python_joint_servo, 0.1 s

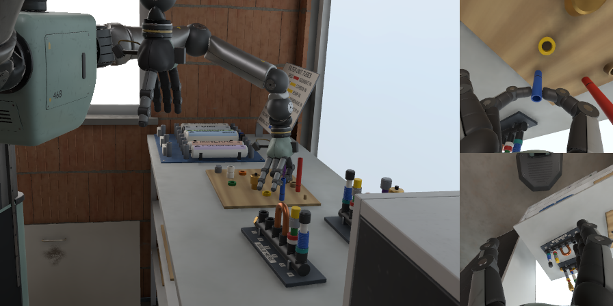R joints 142 25 -103 126 -68 43 104, 361 -66 361, 0 0 -100, 0 100 0, 126, tips 0 -75 145, 23 74 147, 0 74 147, -23 74 147. L joints 99 57 -122 78 -58 12 2, 584 450 60, 12 -10 -99, 36 93 -5, 13, tips 0 17 129, 23 -102 129, 0 -14 131, -23 -102 129. Torso joints 800. Base. Camera 711 -1074 573, -18 95 -27, 98 20 4
right.servo_j([2.471, 0.439, -1.797, 2.207, -1.192, 0.747, 1.822])
right.gripper.move(0.126)
right.move_thumb(0.000, -0.075, 0.145)
right.move_index(0.023, 0.074, 0.147)
right.move_middle(0.000, 0.074, 0.147)
right.move_ring(-0.023, 0.074, 0.147)
left.servo_j([1.728, 1.001, -2.127, 1.368, -1.021, 0.211, 0.038])
left.gripper.move(0.013)
left.move_thumb(0.000, 0.017, 0.129)
left.move_index(0.023, -0.102, 0.129)
left.move_middle(0.000, -0.014, 0.131)
left.move_ring(-0.023, -0.102, 0.129)
torso.move(0.800)
base.move(0.000, 0.000, 0.000)

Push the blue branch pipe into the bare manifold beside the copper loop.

left.gripper.move(0.000)
left.move_thumb(0.000, 0.011, 0.125)
left.move_index(0.023, -0.096, 0.134)
left.move_middle(0.000, -0.002, 0.124)
left.move_ring(-0.023, -0.096, 0.134)
